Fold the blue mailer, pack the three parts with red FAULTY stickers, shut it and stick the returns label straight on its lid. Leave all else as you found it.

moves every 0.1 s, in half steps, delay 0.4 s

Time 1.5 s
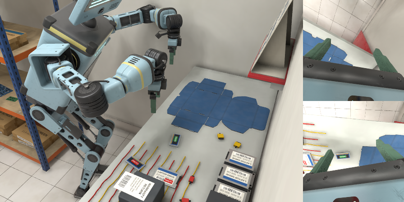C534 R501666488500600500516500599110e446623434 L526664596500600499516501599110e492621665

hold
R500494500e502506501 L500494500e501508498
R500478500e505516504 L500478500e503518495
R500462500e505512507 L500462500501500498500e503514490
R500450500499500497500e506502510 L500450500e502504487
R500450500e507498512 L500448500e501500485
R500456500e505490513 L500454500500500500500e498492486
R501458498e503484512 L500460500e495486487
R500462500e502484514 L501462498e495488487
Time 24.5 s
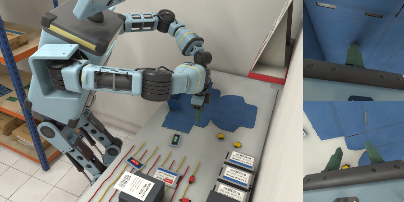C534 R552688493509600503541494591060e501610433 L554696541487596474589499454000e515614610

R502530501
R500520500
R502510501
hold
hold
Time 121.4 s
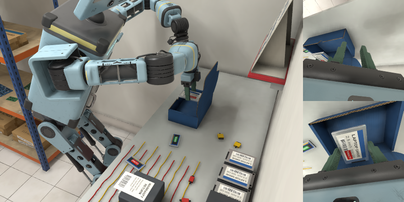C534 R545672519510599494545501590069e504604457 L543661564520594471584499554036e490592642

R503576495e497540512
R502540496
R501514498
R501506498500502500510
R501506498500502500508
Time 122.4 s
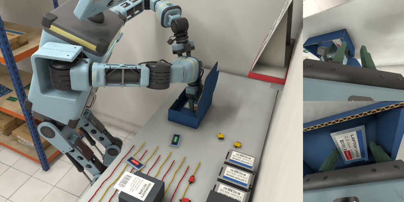C534 R551696527511599494545500589078e503620469 L543661564520594471584499554036e490592642

R499462497
R499416497
R497392492e507432472
R485402481500498500525e505434462
R469430454500492500500e500442427
R454458426500484500500
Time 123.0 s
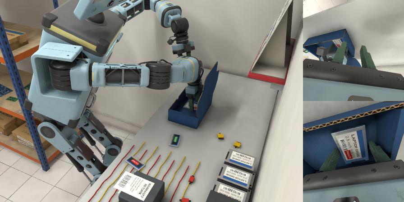C534 R551691527511599494545500589077e504615466 L543661564520594471584499554036e490592642

R446482411500476500500
R444492410501468498500
R444498410501464498500
R445500408501462498500e464484391
R445500408500462500500
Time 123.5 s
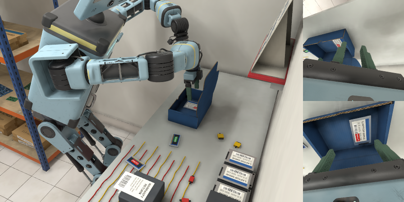C534 R543671515512599495537500593102e503601445 L543661564520594471584499554036e490592642

R444500410500464500500
R444502410499464497500
R443504412499464497500
R440508413501464498500e425502408
R439510416501464498500e419502416
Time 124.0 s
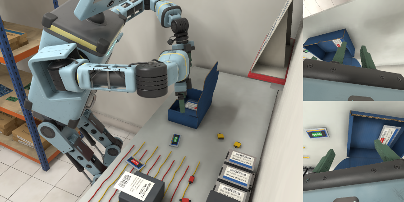C534 R529670490515599501504498600102e493598415 L543661564520594471584499554036e490592642

R436512417498462499500
R436516417498462499500
R437520420501464498500
R439522419499464497500
R440522417499462497500
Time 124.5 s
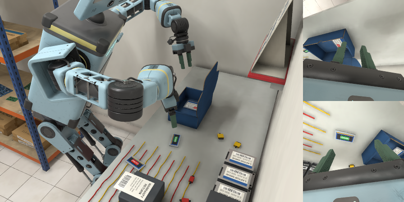C534 R513672466516598507470498595102e472599390 L543660564520594471584499554036e490592642

R441522415499464497500
R439520419499466497500
R432520425498470499500
R420518441500478500500
R416518457500486500500
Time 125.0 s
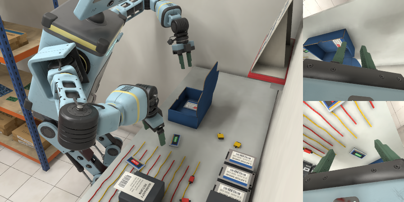C534 R497677443515598513439499579102e440607374 L543661564520594471584499554036e490592642

R444512477e420522512
hold
R501500498
hold
R502504501
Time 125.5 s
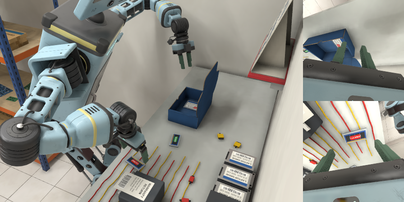C534 R477682427513598516424500565102e407614373 L543661564520594471584499554036e490592642

R506522510500502500500
R514544516
R517556515500502500500
R515556514
R509544509
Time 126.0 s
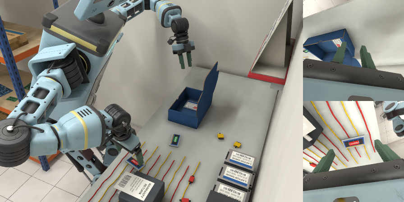C534 R477683427513598516424500565102e409614373 L543660564520594471584499554036e490592642

R504528506
R501512503
hold
R500504500500500500494
hold
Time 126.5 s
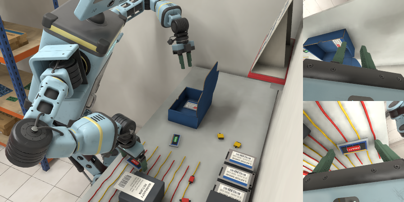C534 R480697430513598516425500566102e421614372 L543661564520594471584499554036e490592642

R502504501500500500494
R502504501500500500494
R502504501500500500494
R500504500500500500494
R500504500500500500494
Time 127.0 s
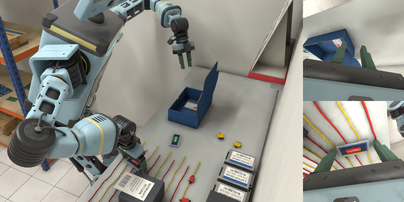C534 R480697431513598516425500566095e421614372 L543661564520594471584499554036e490592642

R500504500501500498494
hold
R502504501500502500494
hold
R501504498500500500494
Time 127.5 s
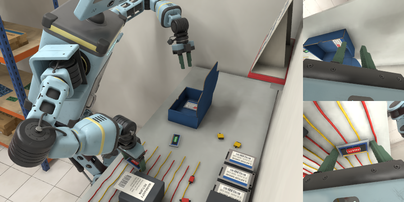C534 R480697431513598515425500566080e421614372 L543661564520594471584499554036e490592642

hold
hold
R501492498
R499468497
R498448499
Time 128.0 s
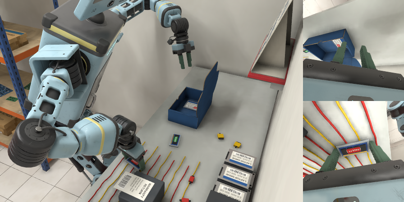C534 R480697431514598516425500566077e421614372 L543661564520594471584499554036e490592642

R498444499
R498458499
R498480499
hold
hold
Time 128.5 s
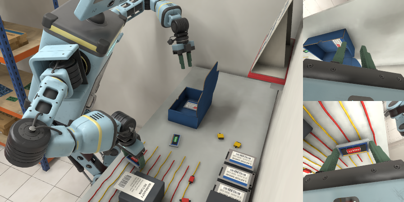C534 R480690430514598516425500566077e417613372 L543661564520594471584499554036e490592642

R541490516
R577482533500504500500
R580478555500514500500
R562476568500524500500
R544476569500532500500
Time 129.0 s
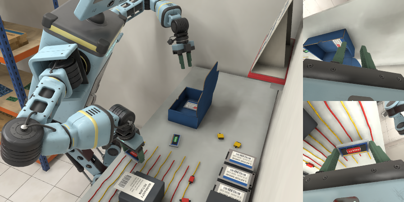C534 R480685430513598516425500566077e420612372 L543661564520594471584499554036e490592642

R539478561501536498500
R540480555501536498500
R541480553502536501500
R541480553502536501500
R541480553500536500500e576482544
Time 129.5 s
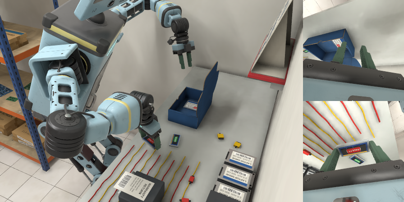C534 R498679446516598512439500579077e450608377 L543661564520594471584499554036e490592642

R542482554500536500500e576480553
R545482553500536500500
R543484557501536498500
R538490559500536500500
R534492561500536500500
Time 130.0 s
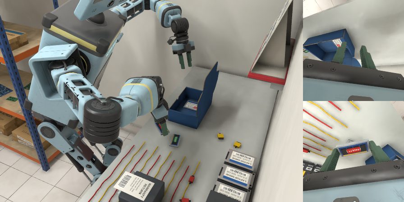C534 R509674461519598506469500595077e471604389 L543661564520594471584499554036e490592642

R534496563502536501500e557496570
R532500567503536499500e552492575
R529502568501536498500e548498575
R527500567500534500500
R526504569500534500500
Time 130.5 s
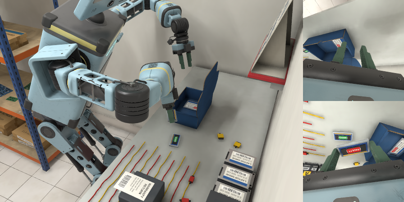C534 R519671477520598499503500600077e488602406 L543661564520594471584499554036e490592642

R530504575500532500500
R532510580500528500500
R529526572500516500500e525516581
R522544555
R512560530
